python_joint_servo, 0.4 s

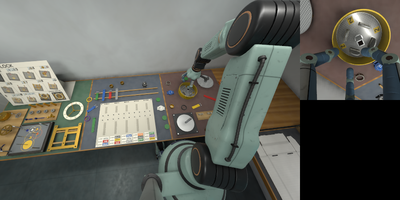R joints 16 34 101 3 37 -127, 475 -143 879, 1 -1 -100, -31 95 -1, 54, tips 0 -35 147, 30 17 146, -30 17 146. Torso joints 280. Base. Head -6 63. Camera 35 204 1510, 45 -5 -89, -11 -99 0
arm.servo_j([0.281, 0.594, 1.766, 0.058, 0.642, -2.210])
arm.gripper.move(0.054)
arm.move_thumb(0.000, -0.035, 0.147)
arm.move_index(0.030, 0.017, 0.146)
arm.move_middle(-0.030, 0.017, 0.146)
torso.move(0.280)
base.move(0.000, 0.000, 0.000)
head.move(-0.106, 1.097)

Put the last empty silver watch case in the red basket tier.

arm.servo_j([0.195, 0.617, 1.711, 0.045, 0.673, -1.813])
arm.gripper.move(0.055)
arm.move_index(0.031, 0.018, 0.146)
arm.move_middle(-0.031, 0.018, 0.146)
